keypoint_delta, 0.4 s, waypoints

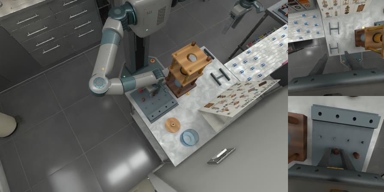R 97 1074 472, 0 100 -1, -83 -1 -56, 40. L 541 736 765, 0 100 0, -83 0 -56, 73. Base. Camera 1901, 2 92 39, 100 -2 0

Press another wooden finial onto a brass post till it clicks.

R500504500500499500500499500 L500500500 B500500500
